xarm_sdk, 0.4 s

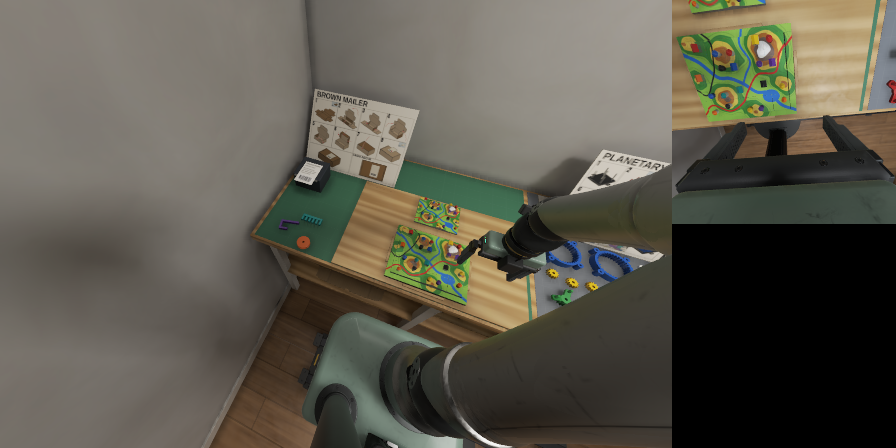R 343 -101 181, 0 0 -100, -2 -100 0, 110. Base. Camera -2 176 724, 51 20 -84, 37 -93 0
arm.set_servo_cartesian([343.2, -100.5, 180.8, -179.9, -0.1, -1.0])
arm.set_gripper_position(850)
base.move(0.0, 0.0, 0.0)

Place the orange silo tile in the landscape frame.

finish()
